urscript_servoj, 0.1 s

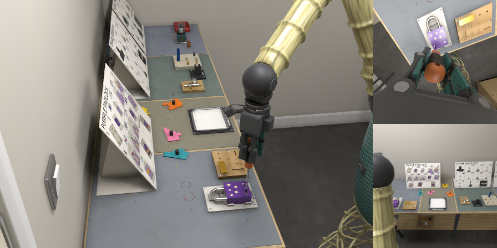R joints 155 2 47 105 -24 -61 83, 575 135 202, 1 -1 -100, -46 -89 0, 31. Torso joints 479. Base. Camera 679 1081 930, 7 -83 -56, -100 -8 -1
servoj([2.7032, 0.0399, 0.8287, 1.8290, -0.4112, -1.0659, 1.4537])
rq_move(186)
set_torso([0.479])
set_base([0.000, 0.000, 0.0000])

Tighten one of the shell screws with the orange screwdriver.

servoj([2.6149, 0.1230, 0.9335, 1.8356, -0.5491, -1.1155, 1.0759])
rq_move(207)
set_base([0.000, 0.000, -0.0001])
